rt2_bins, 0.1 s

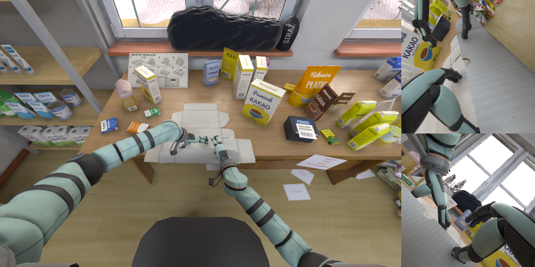R 464 -62 824, 70 17 -70, 68 17 72, 50, tips 11 12 103, 18 74 105, 4 74 105. L 508 35 761, 15 3 -99, -24 97 -1, 81, tips 9 25 94, 15 -105 94, 2 -105 93. Base. Head 0 48. Camera 105 1 1398, 60 0 -80, 0 -100 0

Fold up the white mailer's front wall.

0 128 128 127 128 128 128 100 129 126 128 128 128 128 128 128 128 128 128 128 128 128 128 0 128 128 128 128 127 128 128 128 128 128 128 128 128 128
